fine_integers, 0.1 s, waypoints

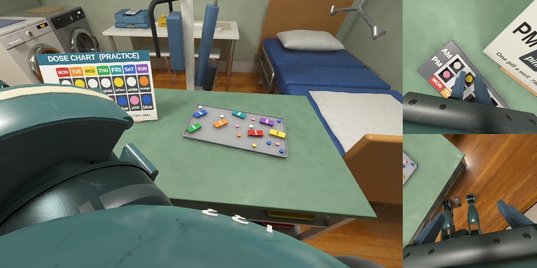R 375 -180 345, 0 0 -100, 0 -100 0, 110. L -21 795 42, 8 25 -96, 96 -28 1, 20. Base. Head 45 47. Camera 86 56 499, 48 48 -73, 71 -71 0
37522,-18001,34544,-31414,-4,-3,11000,-2085,79475,4157,-23766,-17854,-3286,1961,0,0,0,7831,8182

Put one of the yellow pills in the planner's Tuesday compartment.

37501,-18003,34528,-31414,-4,-3,11000,-2095,79432,4159,-23779,-17836,-3285,2458,-55,-7,8,7799,8173
